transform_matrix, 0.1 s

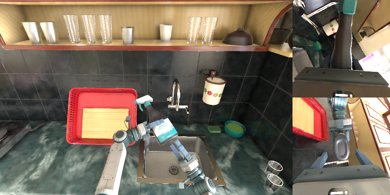R 668 -117 411, 67 57 48, -54 -7 84, 92. L 751 -52 473, 39 -90 17, -54 -8 84, 55. Head 2 29. Camera 148 2 960, 87 3 -49, 3 -100 0
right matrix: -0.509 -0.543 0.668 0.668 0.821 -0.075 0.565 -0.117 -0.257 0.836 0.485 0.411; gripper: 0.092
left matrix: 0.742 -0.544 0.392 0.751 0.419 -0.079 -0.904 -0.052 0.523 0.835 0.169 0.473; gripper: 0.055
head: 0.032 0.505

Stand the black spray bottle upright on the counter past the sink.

right matrix: -0.501 -0.548 0.670 0.670 0.827 -0.074 0.557 -0.111 -0.255 0.833 0.490 0.413
left matrix: 0.741 -0.546 0.391 0.750 0.421 -0.077 -0.904 -0.052 0.523 0.835 0.173 0.475; gripper: 0.049
